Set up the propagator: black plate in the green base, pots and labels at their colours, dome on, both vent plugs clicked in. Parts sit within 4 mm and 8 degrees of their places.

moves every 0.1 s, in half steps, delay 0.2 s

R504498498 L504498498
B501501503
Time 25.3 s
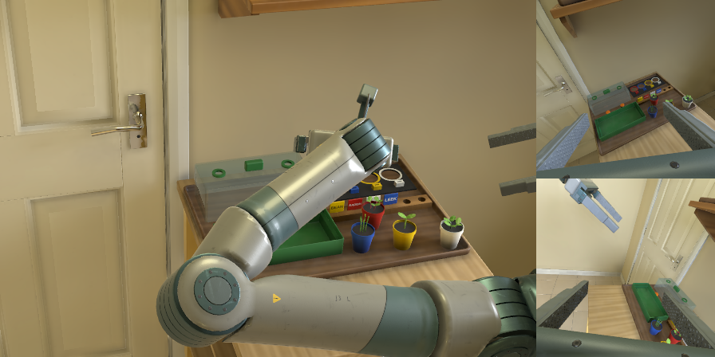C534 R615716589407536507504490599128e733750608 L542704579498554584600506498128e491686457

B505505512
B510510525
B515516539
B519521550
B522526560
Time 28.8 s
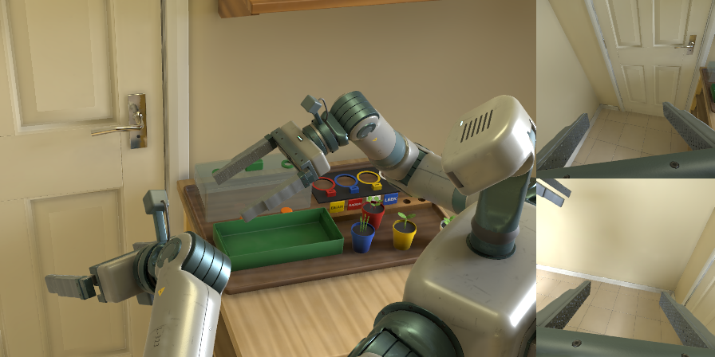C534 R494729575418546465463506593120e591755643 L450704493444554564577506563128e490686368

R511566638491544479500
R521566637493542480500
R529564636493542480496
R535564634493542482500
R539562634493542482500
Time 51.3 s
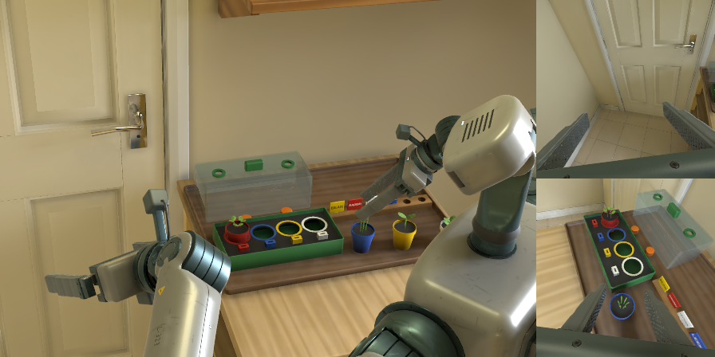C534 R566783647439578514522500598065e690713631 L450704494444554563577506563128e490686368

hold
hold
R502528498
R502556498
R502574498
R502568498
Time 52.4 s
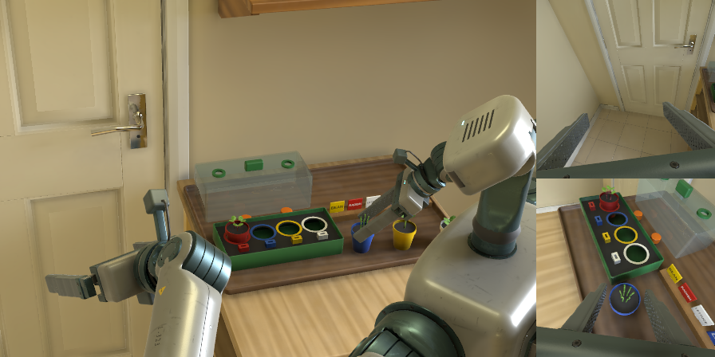C534 R566798647439578514522500598065e687715634 L450704494444554563577506563128e490686368

R502498498500500500497
R502498498500500500496
R502498498500500500497
hold
R500498498500500500497
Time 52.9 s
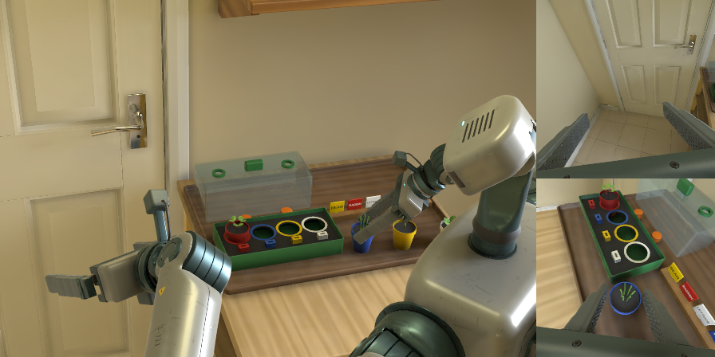C534 R566799647439578514522500598059e687715634 L450704494444554563577506563128e490686368

hold
R500498498500500500497
hold
R502498500500500500497
hold
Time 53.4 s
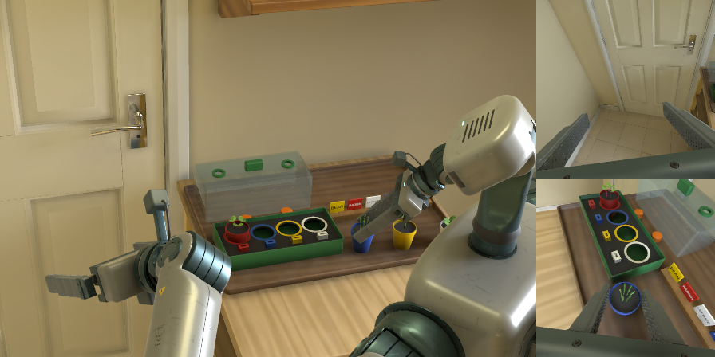C534 R566799647439578514522500598054e686715634 L450704494444554563577506563128e490686368

R502494500
R502472500
R498446498
R482420499
R460412499
R424430499
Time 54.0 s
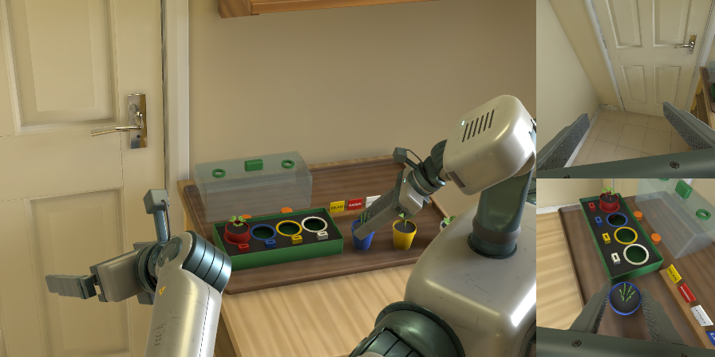C534 R566796647439578514522500598053e687714633 L450704494444554563577506563128e490686368

R390456499
R368478499
R360484499e361522572 Le500500500
R360486497
R362484499
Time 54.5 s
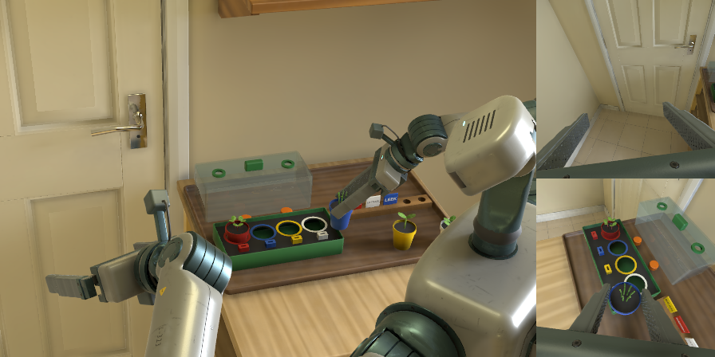C534 R550783647439578513522500598053e674717642 L450704494444554563577506563128e490686368

R364486499
R372490499
R398504499e391510521
R432520499
R466532498
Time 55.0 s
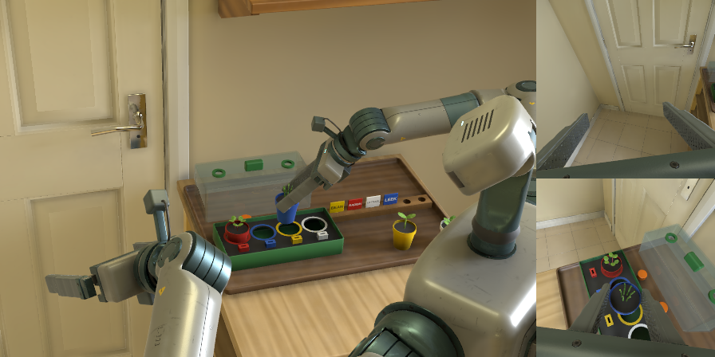C534 R520781648439578513522500598053e645720653 L450704494444554563577506563128e490686368

R488534499
R500524500
hold
hold
hold
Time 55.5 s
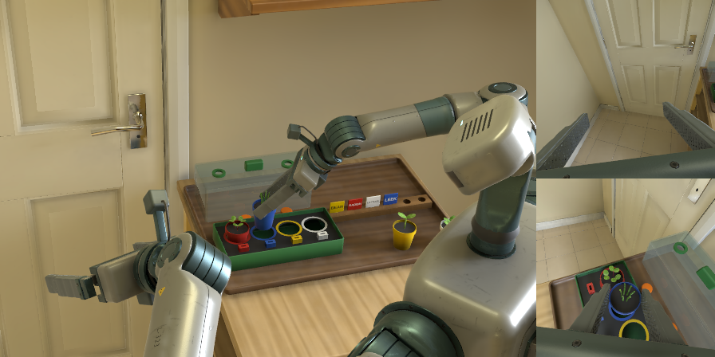C534 R511787648439578514522500598053e635723655 L450704494444554563577506563128e490686368

R502506498
R502514498
R502524498
R502532498
R502538500
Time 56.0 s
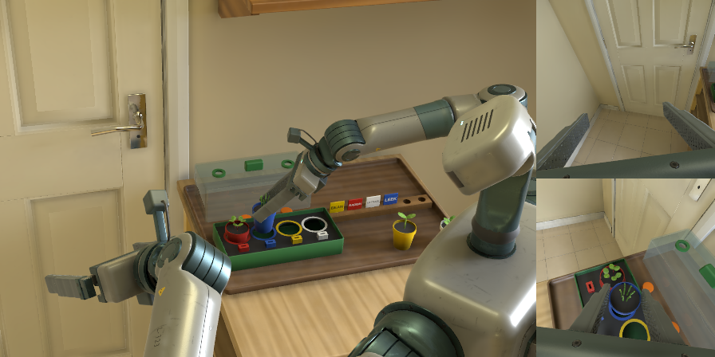C534 R511789648439578514522500598053e635724655 L450704494444554563577506563128e490686368

R502538500
R502534500
R502526500
R502516500
hold
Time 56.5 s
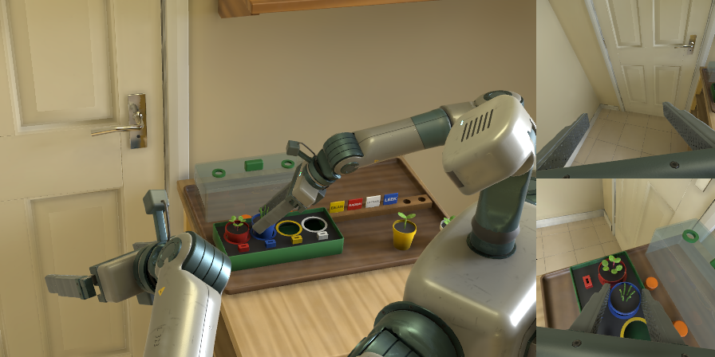C534 R511796648439578514522500598053e634727654 L450704494444554563577506563128e490686368

hold
R502498498
hold
hold
R502498498500500500511
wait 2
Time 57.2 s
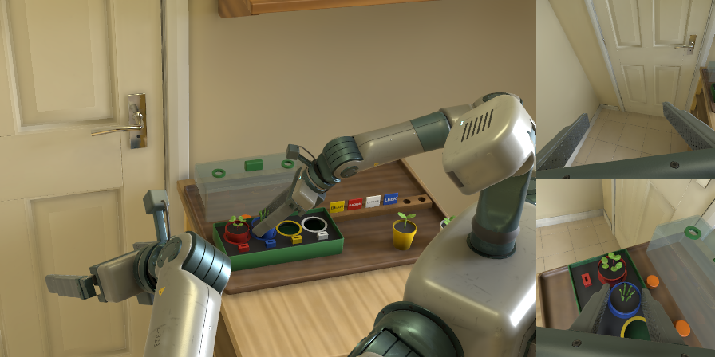C534 R511798648439578514522500598053e634729654 L450704494444554563577506563128e490686368

R502498500
R502482500
R502454500e500478502
R510426499e514464503
R524414500e530458502
R554424500e560462496
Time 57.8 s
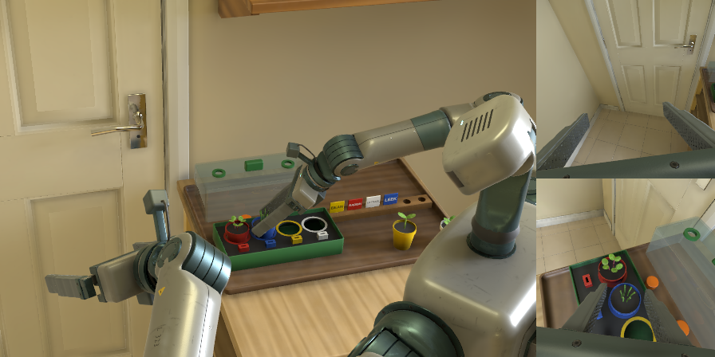C534 R511796648439578514522500598064e634728654 L450704494444554563577506563128e490686368

R590446504e595470486
R623468506e626474473
R639482507
R643488506
R643490504
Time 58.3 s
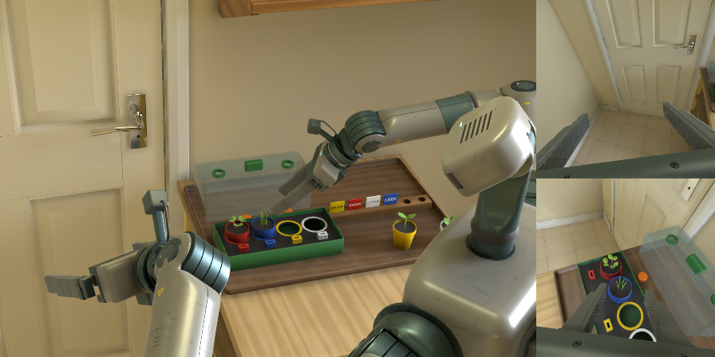C534 R524782648439578514522500598064e648720652 L450704494444554564577506563128e490686368

R643488504
R643488504
R643486506
R643488506500500500500
R643488506
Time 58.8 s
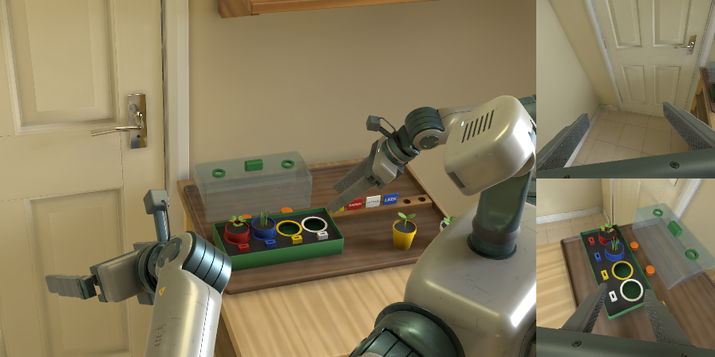C534 R554780649439578514522500598064e679716639 L450704494444554564577506563128e490686368

R639488505e609476390
R621496504e588482402
R590512502
R556528502
R528536500
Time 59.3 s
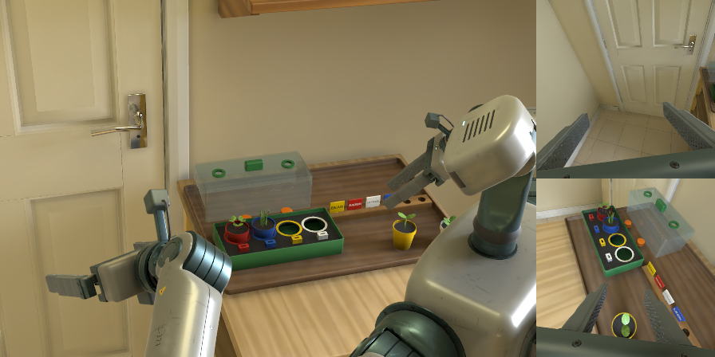C534 R583777651438577514522500598064e704710616 L450704494444554564577506563128e490686368

R512534499
hold
hold
hold
hold
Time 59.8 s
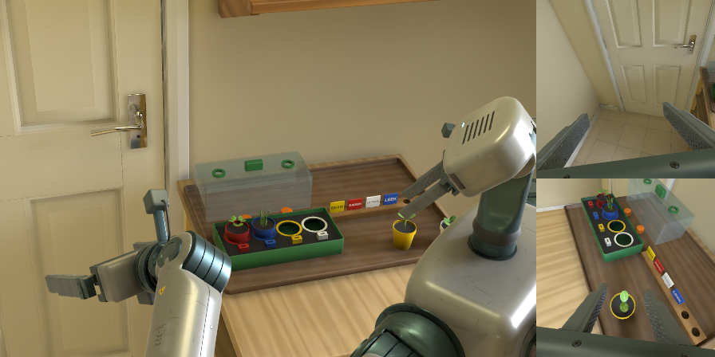C534 R590784651439578514522500598064e708709611 L450704494444554563577506563128e490686368

R500526500
R500554500
R500572500
R500568498
R500552498
R502538498
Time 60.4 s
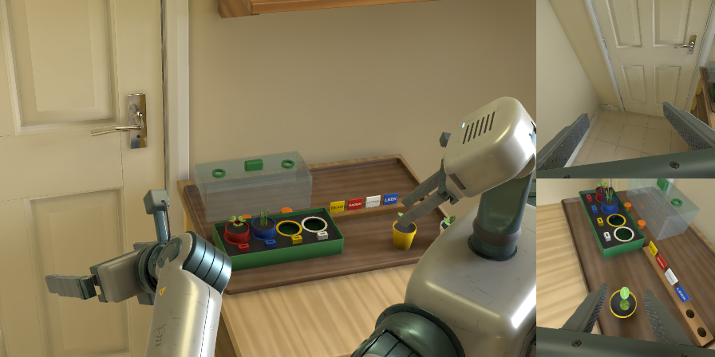C534 R590791651439578514522500598064e706709614 L450704494444554563577506563128e490686368

R502520498
hold
R502500498
R502498498500500500497
hold
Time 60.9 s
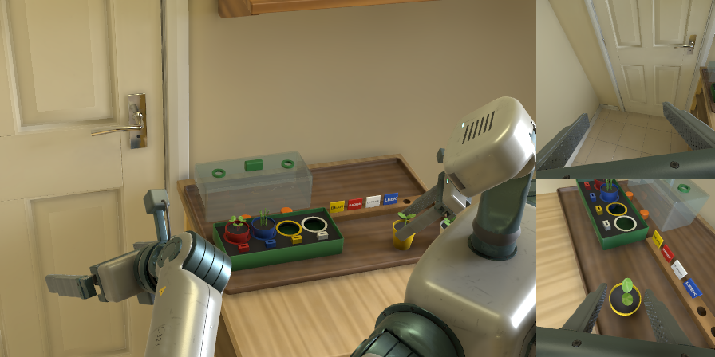C534 R590799651439578514522500598064e704710617 L450704494444554563577506563128e490686368

R500498498500500500497
hold
R500498498500500500497
R502498498
R502498498500500502497
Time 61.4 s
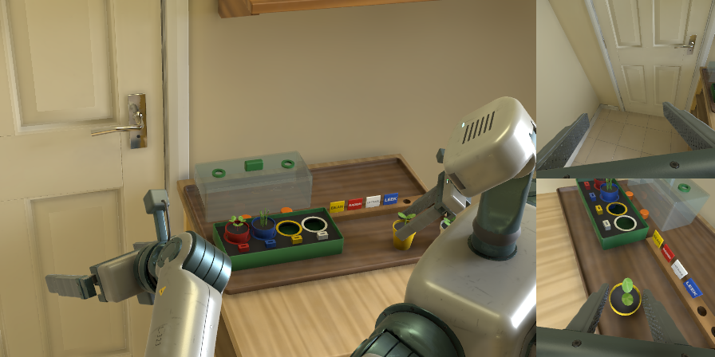C534 R590799651439578514522500598058e704710617 L450704494444554563577506563128e490686368

hold
R502498500500500500497
hold
R502494500
R500476498e507504491
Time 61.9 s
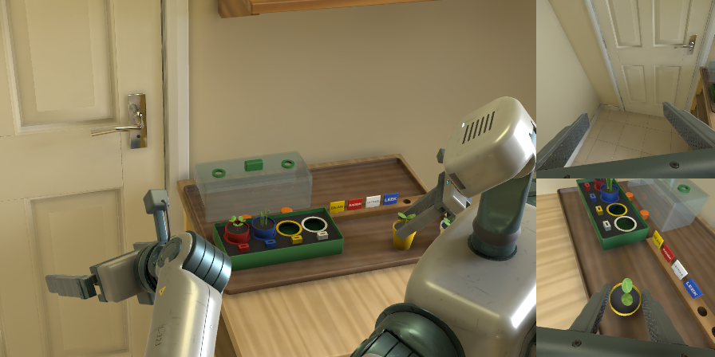C534 R590799651438577514522500598053e704710617 L450704494444554563577506563128e490686368

R494454498
R470434498
R442426498
R410438500
R390458501
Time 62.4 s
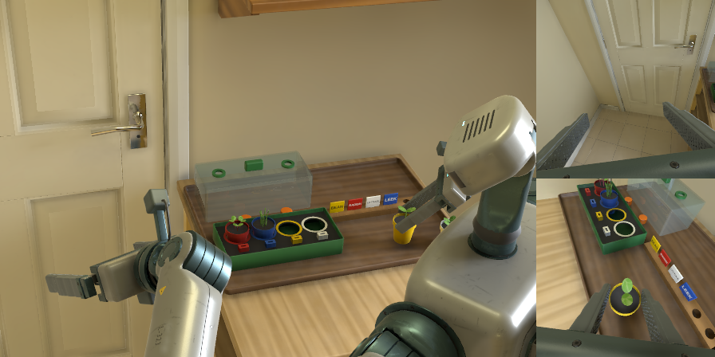C534 R589793651439578514522500598053e705710616 L450704494444554563577506563128e490686368

R378474500
R374480501
R374482499
R374482499
R374484499
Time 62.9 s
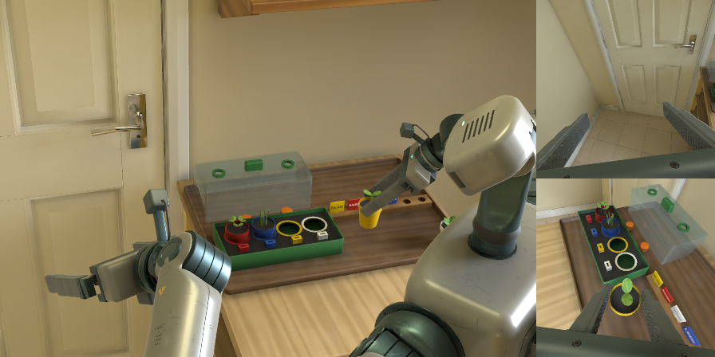C534 R566784652439578513522500598053e690714631 L450704494444554563577506563128e490686368

R374482501
R376484500e374510559
R382486500e381502550
R406502498
R436520498
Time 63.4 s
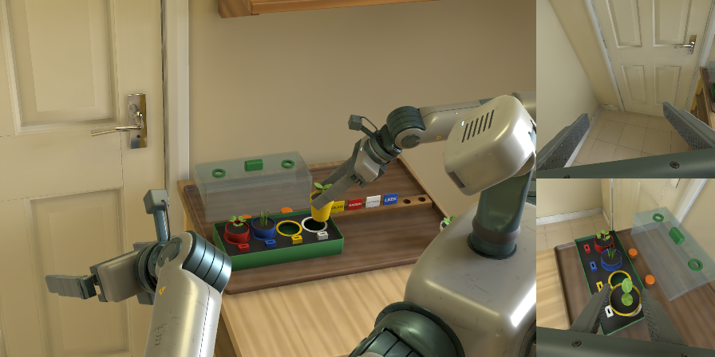C534 R539781652439578513522500598053e665718647 L450704494444554563577506563128e490686368

R468532498
R488532499
R498520500
R502510498
R502502498
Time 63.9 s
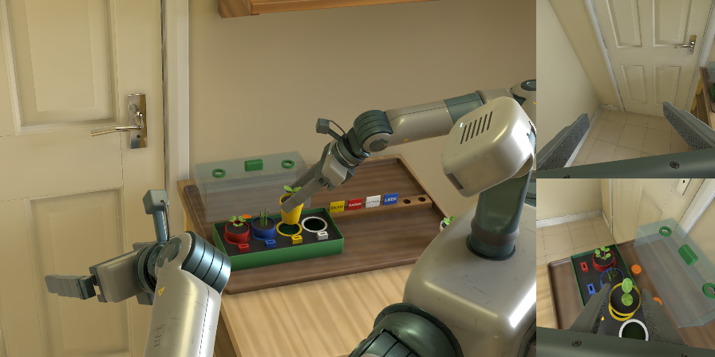C534 R525785652439578514522500598053e650719652 L450704494444554563577506563128e490686368

hold
hold
R502504498
R502514498
R500524498
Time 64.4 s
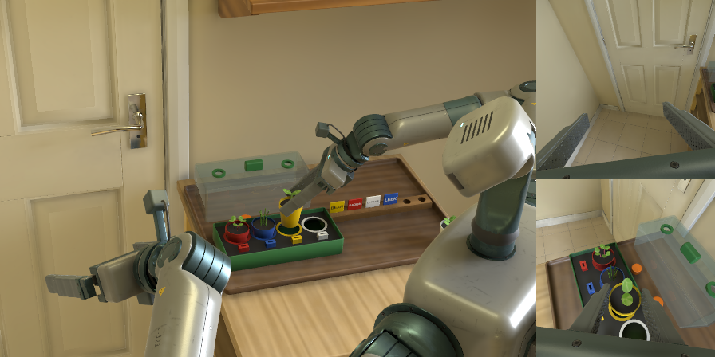C534 R525787652439578514522500598053e650720652 L450704494444554563577506563128e490686368

R500532500
R500538500
R502540500
R502536500
R502526498
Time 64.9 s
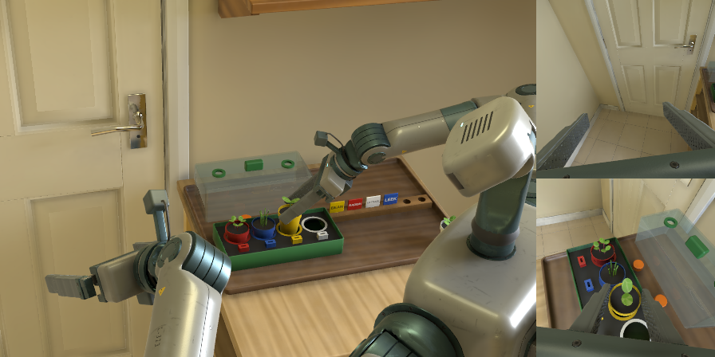C534 R525793652439578514522500598053e649722652 L450704494444554563577506563128e490686368

R502514498
hold
hold
hold
R502498500500500500512
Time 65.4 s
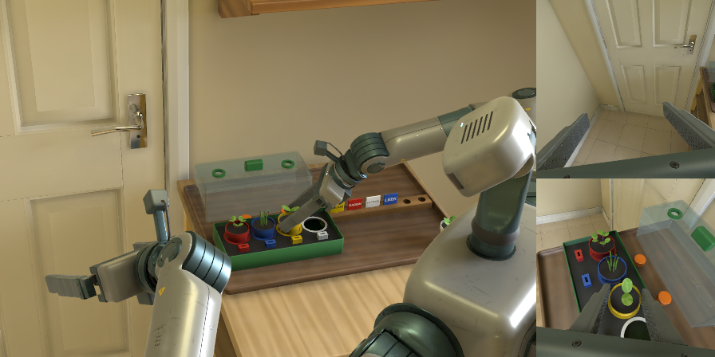C534 R525798652439578514522500598053e648724652 L450704494444554563577506563128e490686368

hold
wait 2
R502494498
R502468498
R504440498
R516418499
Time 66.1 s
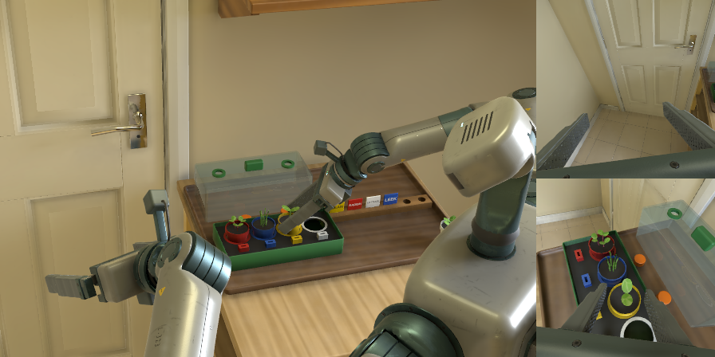C534 R525798652439578514522500598065e648724652 L450704494444554563577506563128e490686368

R536416500
R574434501
R608460501
R634480501
R642488502
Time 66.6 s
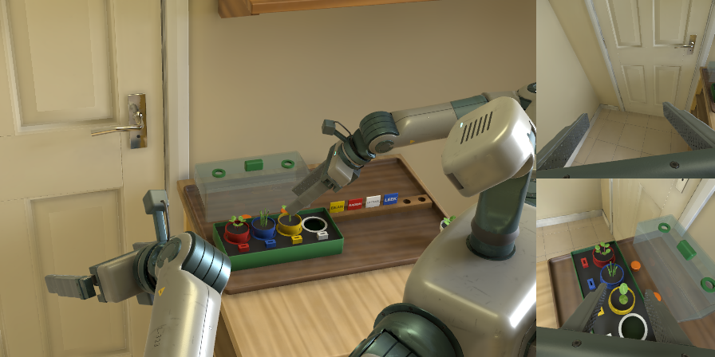C534 R530784652439578514522500598065e656719650 L450704494444554563577506563128e490686368

R644490502
R644490502
R642488502
R642488500e621482396 Le498498500
R642488500
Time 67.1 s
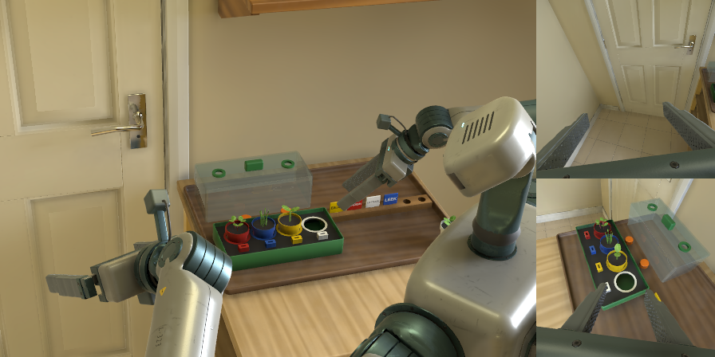C534 R559781653438578514522500598065e684715635 L450704494444554564577506563128e490686368

R642490500
R644490502
R644490502e586490378
R642488502e576496379
R634492501e564506385
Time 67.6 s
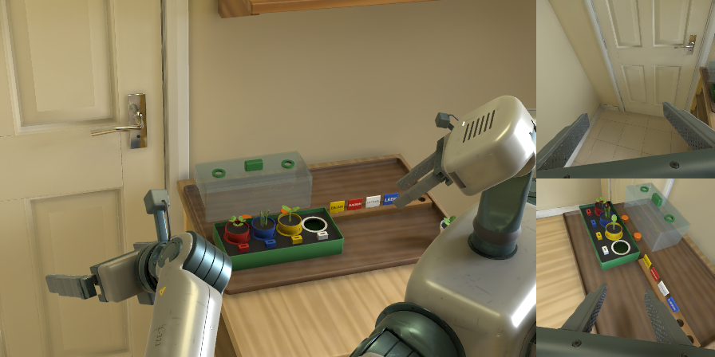C534 R590778653438578514522500598065e708711612 L450704494444554563577506563128e490686368

R608504501
R576520501
R540534499
R518536501
R504528500
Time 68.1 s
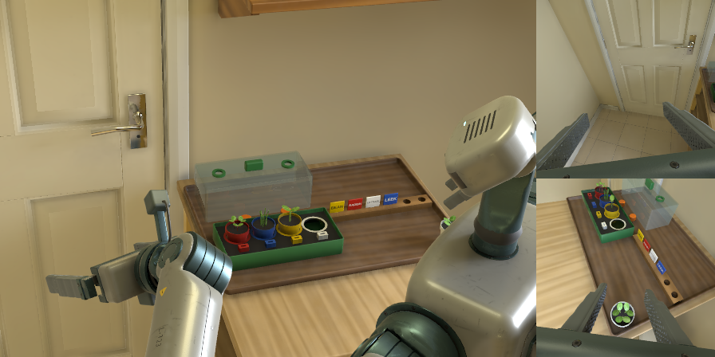C534 R615778653438577514522500598065e720712590 L451704493444554564577506563128e490686368

hold
hold
hold
hold
R502528498
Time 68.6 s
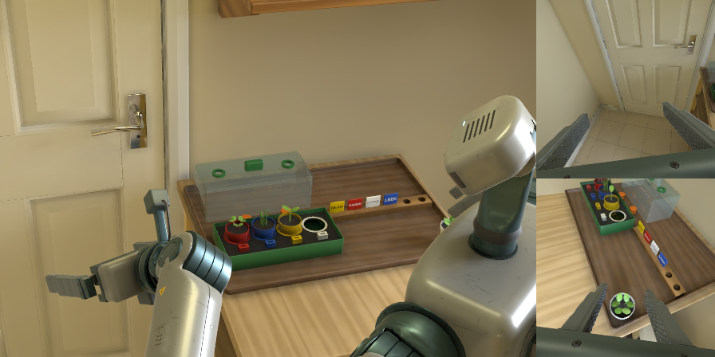C534 R618784654439578514522500598065e721712589 L450704494444554563577506563128e490686368

R502556498e497516510
R502574498
R502568498
R502552498
R500538498
R500522498
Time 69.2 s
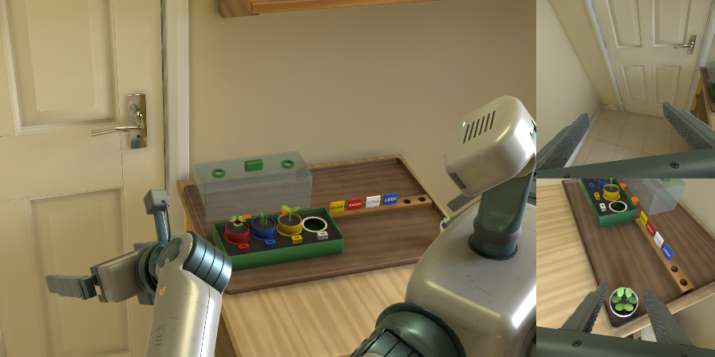C534 R618794653438578514522500598065e720715591 L450704494444554563577506563128e490686368

hold
hold
R502498500500500500497
R502498500500500500496
R500498500500500500497
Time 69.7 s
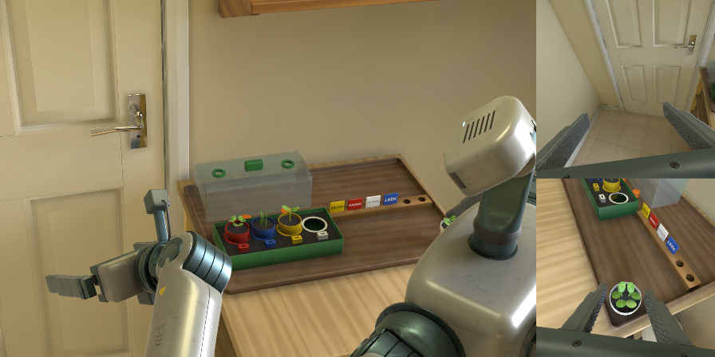C534 R618799653439578514522500598065e719715593 L450704494444554563577506563128e490686368

R500498498
R500498498500500500497
hold
R502498498500500500497
hold
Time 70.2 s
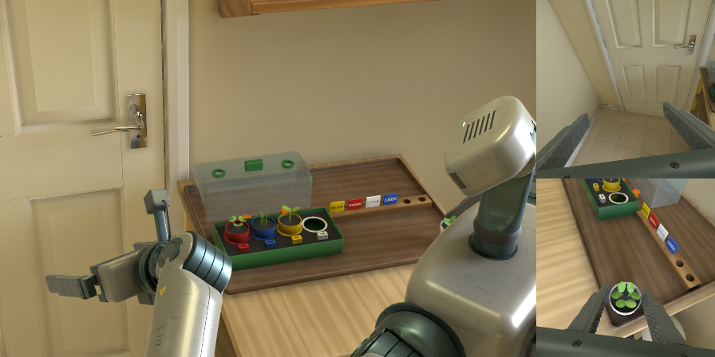C534 R618799653439578514522500598056e719715593 L450704494444554563577506563128e490686368

R502498500500500500497
R500498500
R500494500
R494476498
R482454499e500494500
R448446500e486490527
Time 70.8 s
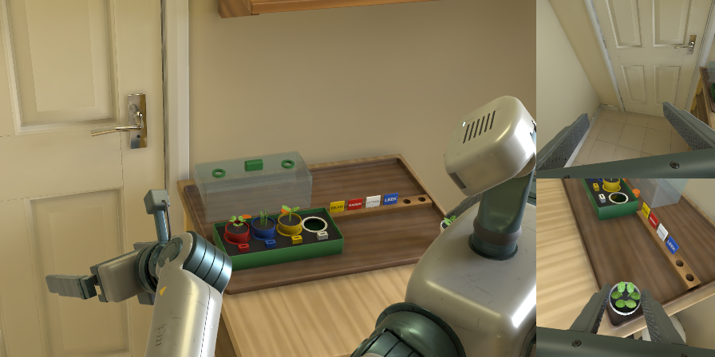C534 R618799653439578513522500598053e719715593 L450704494444554563577506563128e490686368

R414452502e468492560
R382464502e452492589
R366472503e435498607
R358474504e423506613
R358474504e415510612
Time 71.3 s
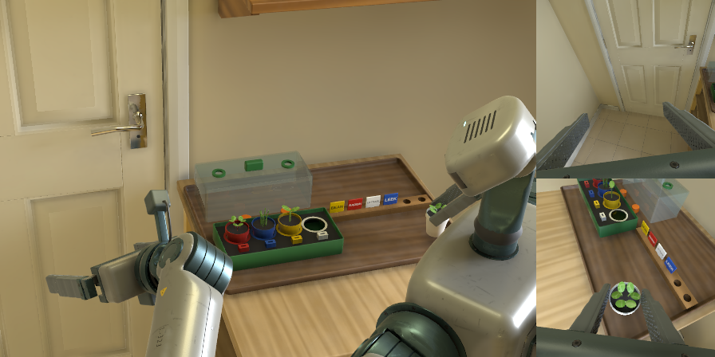C534 R606790654439578513522500598053e715713601 L450704493444554563577506563128e490686368

R360476503
R360474503502500502500
R360476501
R360474501
R360476501
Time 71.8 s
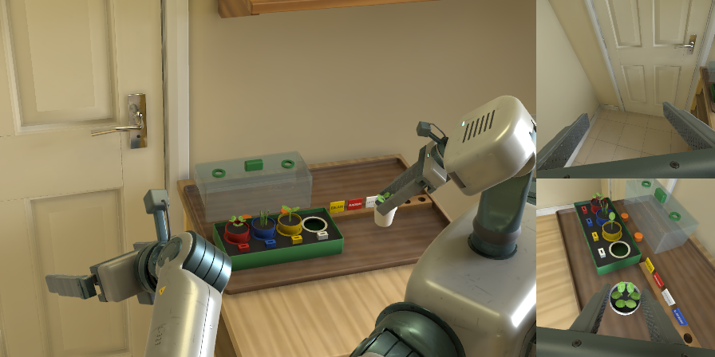C534 R576786655439578513522500598053e697715625 L450704494444554563577506563128e490686368

R366478503
R386494502
R414512500
R452526499
R480530499
